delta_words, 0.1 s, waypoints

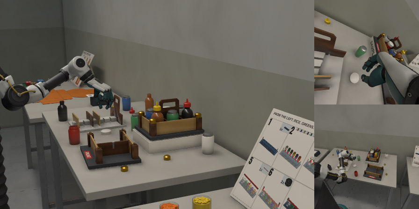R -257 449 1936, 2 100 1, 100 -2 -6, 14, tips 15 32 124, 24 61 125, 6 61 126, -10 40 66, -21 39 59. Base. Camera 1431, -1 23 97, 100 2 0

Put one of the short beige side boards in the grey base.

R left 15 down 1 away 34 ccw 7 open 1t500499500i500502500m500500500r500500500l500500500 B500500500
